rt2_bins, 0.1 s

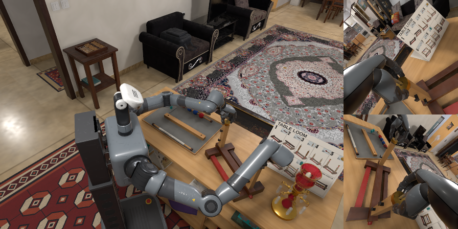R 662 -265 298, 0 0 -100, 43 90 1, 31, tips 17 23 123, 26 71 124, 6 70 124, -14 43 56. L 653 56 299, 0 0 -100, -100 -4 0, 31, tips 17 -23 123, 26 -71 124, 6 -71 124, -13 -42 57. Base. Camera 4 -766 1223, 25 70 -66, 95 -32 2

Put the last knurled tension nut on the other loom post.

0 128 128 128 128 128 99 213 128 128 128 128 128 128 128 128 128 128 128 128 128 128 128 128 128 97 211 128 128 128 128 128 128 128 128 128 128 128 128 128 128 128
